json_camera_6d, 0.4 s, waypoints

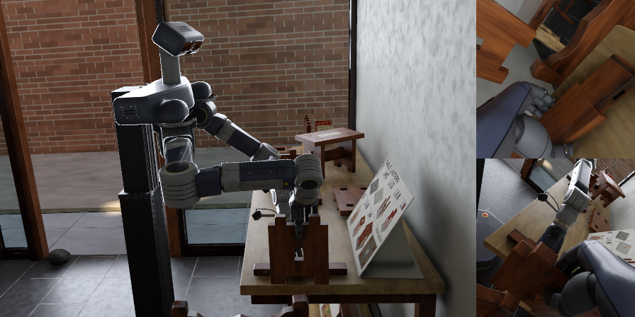R 163 200 1245, 6 96 28, 2 -28 96, 17, tips 15 29 124, 21 62 126, 4 61 125, -13 59 122, -28 59 109. L 182 349 1465, 28 93 24, 11 -28 95, 53, tips 16 -13 124, 20 -81 125, 4 -82 125, -13 -82 122, -28 -77 109. Base. Camera 1565, -6 -96 -28
{"right": {"position": [0.163, 0.200, 1.245], "rotation": [-0.998, 0.051, 0.038, 0.022, -0.281, 0.960], "gripper": 0.017, "thumb": [0.015, 0.029, 0.124], "index": [0.021, 0.062, 0.126], "middle": [0.004, 0.061, 0.125], "ring": [-0.013, 0.059, 0.122], "little": [-0.028, 0.059, 0.109]}, "left": {"position": [0.182, 0.349, 1.465], "rotation": [-0.954, 0.241, 0.180, 0.109, -0.282, 0.953], "gripper": 0.053, "thumb": [0.016, -0.013, 0.124], "index": [0.020, -0.081, 0.125], "middle": [0.004, -0.082, 0.125], "ring": [-0.013, -0.082, 0.122], "little": [-0.028, -0.077, 0.109]}, "base": [0.000, 0.000, 0.000]}

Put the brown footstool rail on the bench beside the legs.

{"right": {"position": [0.163, 0.198, 1.245], "rotation": [-0.998, 0.051, 0.038, 0.022, -0.280, 0.960], "gripper": 0.002, "thumb": [0.013, 0.046, 0.119], "index": [0.021, 0.053, 0.123], "middle": [0.004, 0.056, 0.123], "ring": [-0.012, 0.056, 0.121], "little": [-0.028, 0.058, 0.109]}, "left": {"position": [0.180, 0.320, 1.459], "rotation": [-0.944, 0.257, 0.209, 0.127, -0.301, 0.945], "gripper": 0.038, "thumb": [0.019, -0.059, 0.108], "index": [0.020, -0.053, 0.119], "middle": [0.004, -0.066, 0.121], "ring": [-0.012, -0.075, 0.121], "little": [-0.028, -0.077, 0.109]}, "base": [0.000, 0.000, 0.000]}
